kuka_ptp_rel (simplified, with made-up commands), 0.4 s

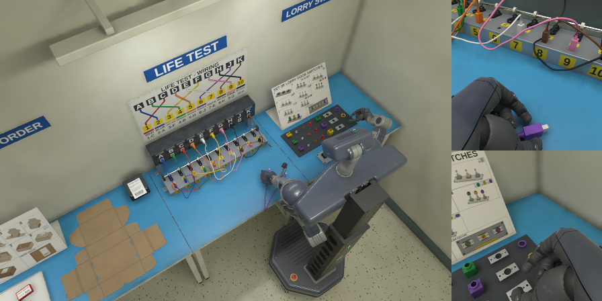R joints 80 23 -17 104 45 -87 16, 395 -503 177, 49 41 -77, 64 -77 0, 12, tips 15 28 124, 15 66 125, 6 44 74, -10 40 67, -21 39 60. L joints 33 -28 -45 108 -37 -37 77, 426 73 18, 45 -45 -77, -71 -70 0, 12, tips 15 -28 125, 15 -66 125, 7 -43 74, -10 -40 66, -22 -40 59. Torso joints 601. Base. Camera -358 752 1855, 48 -25 -84, -52 -85 -5

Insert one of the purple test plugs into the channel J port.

L: PTP_REL {A1 0.01, A2 -0.01, A3 0.35, A4 -0.61, A5 -0.02, A6 0.69, A7 0.16}
L: GRIP(10.5)
L: SET_thumb({thumb_x -0.4, thumb_y -3.1, thumb_z -1.0})
L: SET_index({index_x 0.6, index_y 2.0, index_z 0.0})
